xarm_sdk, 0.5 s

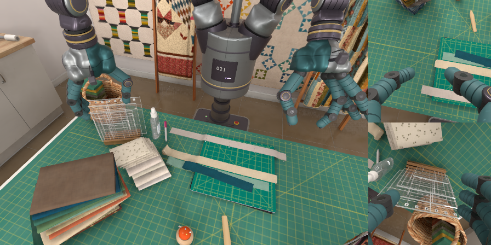R 819 -342 242, -6 -3 -100, 64 -77 -2, 121, tips 0 -76 232, 37 73 234, 0 73 234, -37 73 234. L 717 351 274, 52 10 -85, 20 -98 0, 59, tips 0 45 232, 37 -164 206, 0 -43 234, -37 -164 207. Camera 1299 134 718, -68 -23 -69, -32 95 0
right.set_servo_cartesian([818.5, -341.8, 242.3, -179.1, 3.6, 39.8])
right.set_gripper_position(508)
right.move_thumb(0.0, -75.6, 231.9)
right.move_index(36.8, 73.3, 234.4)
right.move_middle(0.0, 73.3, 234.4)
right.move_ring(-36.8, 73.3, 234.4)
left.set_servo_cartesian([716.8, 351.2, 273.9, 179.9, -32.2, 11.4])
left.set_gripper_position(249)
left.move_thumb(0.0, 45.0, 232.1)
left.move_index(36.8, -164.4, 206.3)
left.move_middle(0.0, -42.5, 234.4)
left.move_ring(-36.8, -164.1, 206.6)

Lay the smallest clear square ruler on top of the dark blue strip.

right.set_servo_cartesian([840.0, -339.8, 210.1, -178.9, 7.7, 40.7])
right.set_gripper_position(512)
right.move_thumb(0.0, -76.1, 231.9)
right.move_index(36.9, 73.7, 234.4)
right.move_middle(0.0, 73.7, 234.4)
right.move_ring(-36.9, 73.7, 234.4)
left.set_servo_cartesian([717.3, 353.6, 273.5, 180.0, -32.0, 11.9])
left.set_gripper_position(250)
left.move_thumb(0.0, 45.0, 231.9)
left.move_index(36.9, -164.3, 206.4)
left.move_middle(0.0, -42.6, 234.4)
left.move_ring(-36.9, -164.4, 206.3)
